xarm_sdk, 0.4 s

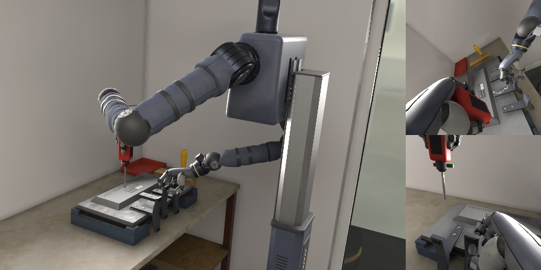R 368 52 139, 17 57 -80, 98 0 21, 0, tips 18 36 106, 18 57 108, 6 45 63, -10 43 56, -22 42 51. L 456 177 330, 0 -2 -100, -26 97 -2, 36, tips 15 -22 124, 21 -73 125, 4 -73 125, -13 -69 122, -28 -69 109. Base. Camera -423 1335 794, 43 -86 -27, -88 -47 7
right.set_servo_cartesian([367.6, 52.1, 138.6, 165.0, -34.0, 98.8])
right.set_gripper_position(1)
right.move_thumb(17.7, 35.7, 106.5)
right.move_index(18.4, 57.1, 108.3)
right.move_middle(6.5, 44.6, 62.7)
right.move_ring(-10.1, 43.1, 55.6)
right.move_little(-22.0, 41.9, 51.1)
left.set_servo_cartesian([455.8, 177.2, 330.1, -179.0, -0.2, -165.0])
left.set_gripper_position(320)
left.move_thumb(14.7, -21.6, 124.2)
left.move_index(20.9, -72.5, 125.2)
left.move_middle(4.2, -73.0, 125.2)
left.move_ring(-12.6, -69.3, 121.5)
left.move_little(-27.9, -69.1, 109.3)
base.move(0.0, 0.0, 0.0)

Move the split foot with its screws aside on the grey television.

right.set_servo_cartesian([374.7, 51.8, 120.3, 165.2, -34.4, 99.0])
right.set_gripper_position(5)
right.move_thumb(18.9, 50.8, 97.5)
right.move_index(22.5, 40.6, 97.2)
right.move_middle(6.4, 44.6, 62.6)
right.move_ring(-10.2, 43.4, 55.3)
right.move_little(-21.3, 41.0, 51.0)
left.set_servo_cartesian([455.8, 177.2, 330.8, -179.0, -0.2, -165.0])
left.set_gripper_position(187)
left.move_thumb(14.7, -50.6, 115.2)
left.move_index(20.2, -55.0, 121.3)
left.move_middle(4.6, -63.9, 122.8)
left.move_ring(-12.0, -65.8, 120.7)
left.move_little(-27.8, -68.9, 109.3)
